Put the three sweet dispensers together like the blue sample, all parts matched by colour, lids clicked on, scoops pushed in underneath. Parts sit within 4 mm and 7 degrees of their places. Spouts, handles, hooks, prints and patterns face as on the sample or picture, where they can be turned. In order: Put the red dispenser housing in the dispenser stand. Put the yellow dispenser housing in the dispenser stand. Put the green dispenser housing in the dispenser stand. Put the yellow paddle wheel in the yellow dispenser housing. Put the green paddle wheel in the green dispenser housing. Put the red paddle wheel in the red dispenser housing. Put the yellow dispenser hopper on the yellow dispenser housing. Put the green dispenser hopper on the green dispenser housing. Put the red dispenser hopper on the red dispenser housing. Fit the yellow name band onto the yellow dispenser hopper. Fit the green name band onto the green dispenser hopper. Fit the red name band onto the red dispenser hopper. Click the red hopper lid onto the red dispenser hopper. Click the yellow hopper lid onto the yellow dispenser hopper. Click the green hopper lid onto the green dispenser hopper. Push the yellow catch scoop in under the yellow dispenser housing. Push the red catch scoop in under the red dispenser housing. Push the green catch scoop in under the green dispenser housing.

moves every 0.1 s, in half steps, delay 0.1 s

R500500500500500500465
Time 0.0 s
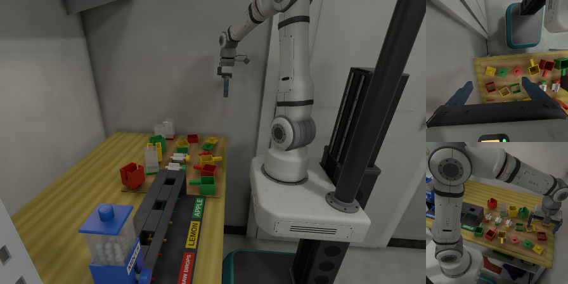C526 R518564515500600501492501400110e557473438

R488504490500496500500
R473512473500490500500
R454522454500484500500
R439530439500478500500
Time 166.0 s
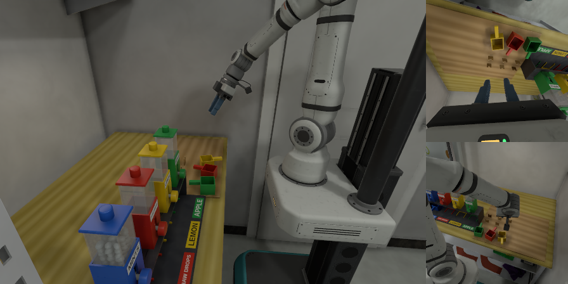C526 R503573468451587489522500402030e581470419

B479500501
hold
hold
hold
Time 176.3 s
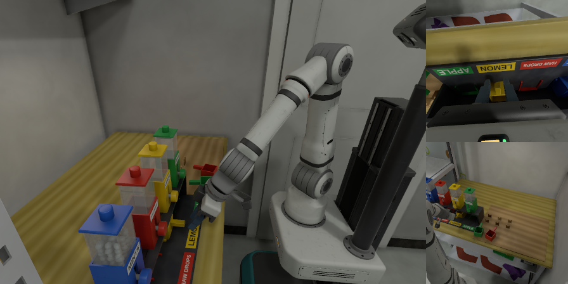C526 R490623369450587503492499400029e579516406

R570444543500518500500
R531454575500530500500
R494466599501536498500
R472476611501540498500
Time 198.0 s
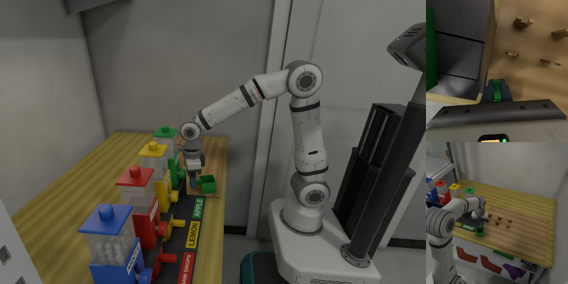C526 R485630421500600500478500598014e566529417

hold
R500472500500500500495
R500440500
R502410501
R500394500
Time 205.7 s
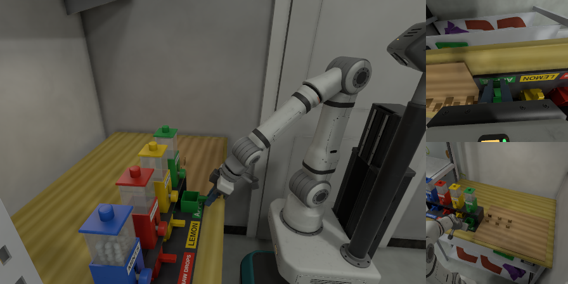C526 R499629397450587504492500400014e600525418

R480498502500498500495
R459496504
R446498504
R449500503
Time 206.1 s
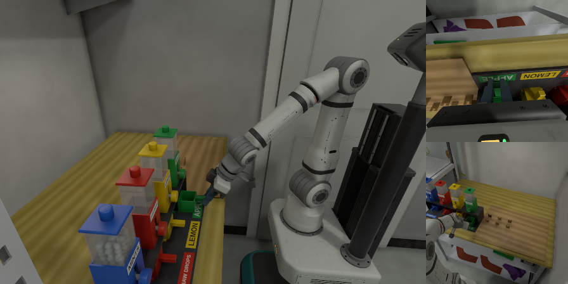C526 R495629397450587503493500400013e597525416

R453502504
R457502503
R468502502
R479504502
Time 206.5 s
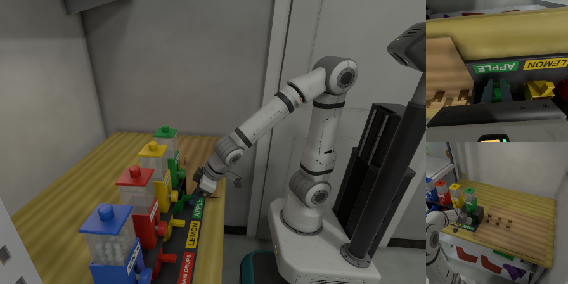C526 R484629398450587503493500400013e586525414

R489506501
hold
hold
R500506500499500497515
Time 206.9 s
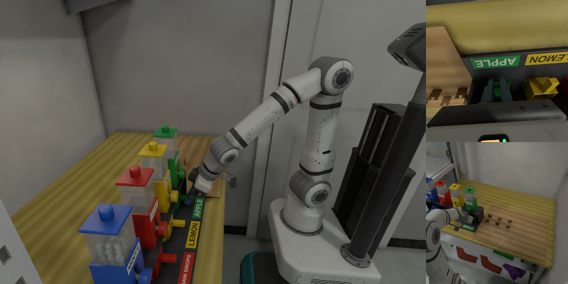C526 R482629398449586504493500400013e585525413

hold
hold
R500504500500500500500
hold
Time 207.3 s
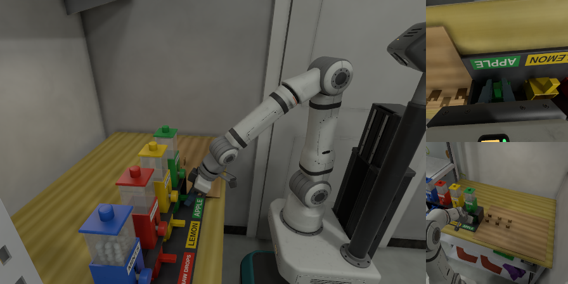C526 R481630398450587503493500400025e584525413

hold
hold
hold
R517482499
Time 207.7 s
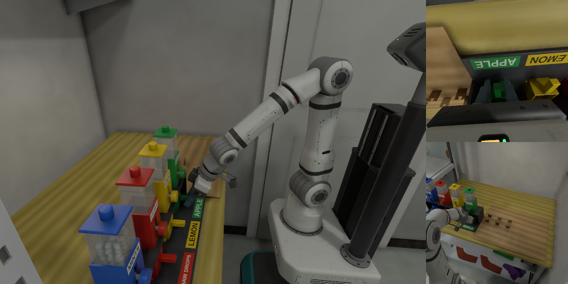C526 R482630398450586503493500400028e584525413

R533460496
R548436494
R550424493499500497540
R550412488499500496540
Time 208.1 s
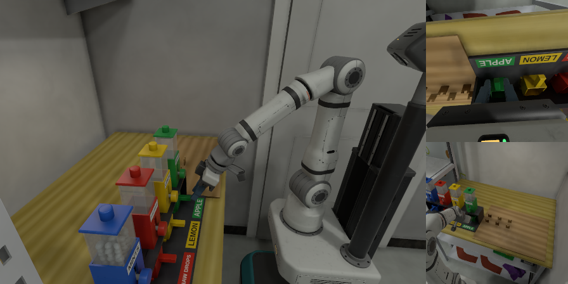C526 R489620397450586503493500400028e594525416

R541408483499500496540
R529404480500500494540
R521402479500500492540
R510402476500500492540
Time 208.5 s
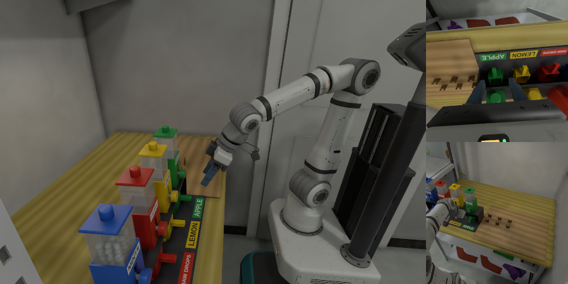C526 R497600394453588503493500400057e609526421

R502402473499502491540
R496402472499502489540
R494404471499500489500
R494408471500500492500
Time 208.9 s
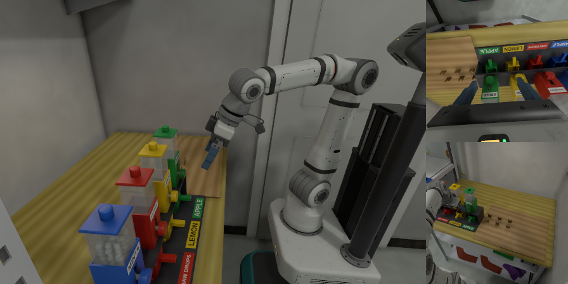C526 R498579388459591503492500400093e608526421

R496412474500500492500
R496430480500500494500
R496454486499500496500
R498476493
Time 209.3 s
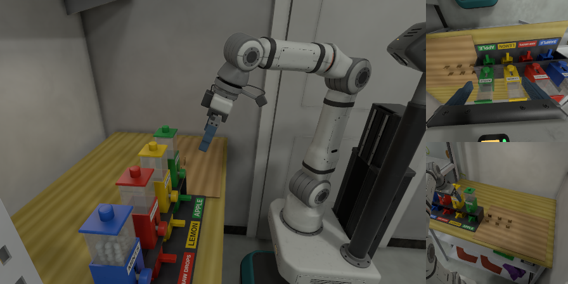C526 R497563383464593503492500400110e601525419

hold
hold
hold
hold
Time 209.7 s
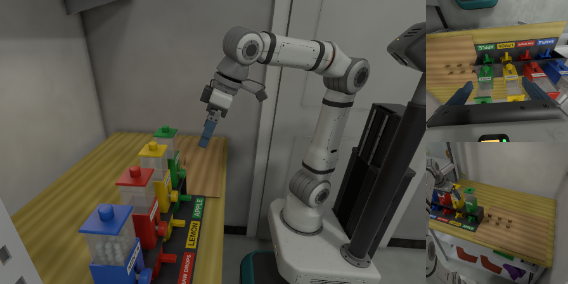C526 R497561383465594503492500400110e600525418

hold
hold
hold
hold
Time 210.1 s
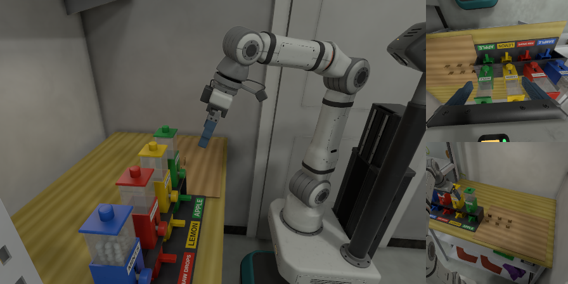C526 R497561383465594503492500400110e600525418

hold
hold
hold
hold
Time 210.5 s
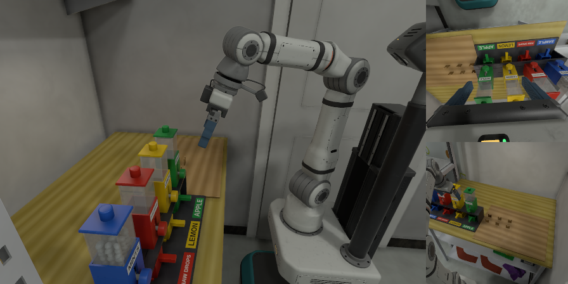C526 R497561383465594503492500400110e600525418

done
